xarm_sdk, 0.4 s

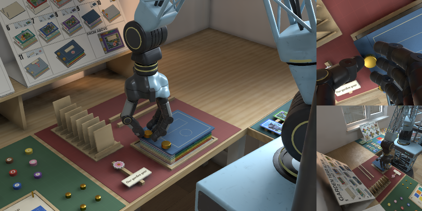R 490 116 72, -1 0 -100, -39 -92 0, 19, tips 0 -21 175, 30 15 177, 0 22 179, -30 13 177. Camera -335 735 747, 68 -54 -50, -62 -78 0
arm.set_servo_cartesian([490.0, 116.3, 72.4, 179.9, 0.3, -22.8])
arm.set_gripper_position(108)
arm.move_thumb(0.0, -20.5, 174.9)
arm.move_index(30.3, 15.4, 176.9)
arm.move_middle(0.0, 22.2, 178.9)
arm.move_ring(-30.3, 12.6, 176.7)

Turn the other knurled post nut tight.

arm.set_servo_cartesian([491.0, 115.7, 72.2, 180.0, 0.3, -57.0])
arm.set_gripper_position(27)
arm.move_thumb(0.0, -15.2, 173.1)
arm.move_index(30.3, 15.9, 176.9)
arm.move_middle(0.0, 13.0, 176.1)
arm.move_ring(-30.3, 12.5, 176.7)
